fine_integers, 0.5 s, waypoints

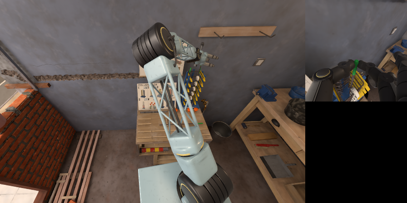R 873 -369 581, 59 -67 -45, -73 -68 6, 3, tips 0 -14 175, 30 99 175, 0 12 177, -30 95 176. Base. Camera 19 190 1079, 67 -11 -74, -16 -99 0
87258,-36922,58058,21640,-8859,12899,252,0,-1405,17485,3034,9936,17478,0,1177,17740,-3034,9460,17618,0,0,0

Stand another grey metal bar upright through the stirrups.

86929,-38807,50471,22045,-9038,12424,0,0,1589,15758,3034,9902,17495,0,-3342,14586,-3034,9435,17628,-2,-1,-1
